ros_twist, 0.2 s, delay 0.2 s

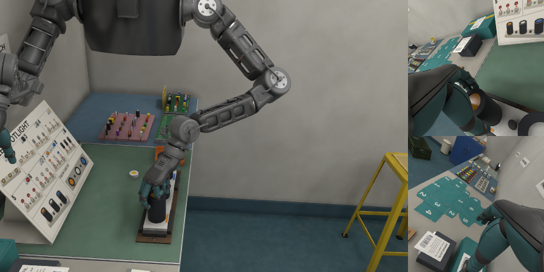R 679 -162 1163, 0 0 -100, 100 0 0, 96, tips 15 -12 123, 21 106 124, 4 106 125, -13 107 122. L 432 131 929, -1 1 -100, -79 61 1, 69, tips 15 -5 124, 24 -89 126, 6 -89 125, -10 -40 66. Base. Camera 1300 267 1626, -88 0 -48, -3 100 5

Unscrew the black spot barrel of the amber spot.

right_twist: {linear: {x: 0.000, y: 0.000, z: 0.000}, angular: {x: 0.00, y: 0.00, z: 0.00}}
right_gripper: {position: 0.096}
right_thumb: {thumb_x: 0.000, thumb_y: 0.000, thumb_z: 0.000}
right_index: {index_x: 0.000, index_y: 0.000, index_z: 0.000}
right_middle: {middle_x: 0.000, middle_y: 0.000, middle_z: 0.000}
right_ring: {ring_x: 0.000, ring_y: 0.000, ring_z: 0.000}
left_twist: {linear: {x: 0.002, y: -0.001, z: -0.002}, angular: {x: 0.03, y: -0.01, z: -1.38}}
left_gripper: {position: 0.069}
left_thumb: {thumb_x: 0.000, thumb_y: 0.000, thumb_z: 0.000}
left_index: {index_x: 0.000, index_y: 0.000, index_z: 0.000}
left_middle: {middle_x: 0.000, middle_y: 0.000, middle_z: 0.000}
left_ring: {ring_x: 0.000, ring_y: 0.000, ring_z: 0.000}
cmd_vel: {linear: {x: 0.000, y: 0.000}, angular: {z: 0.00}}
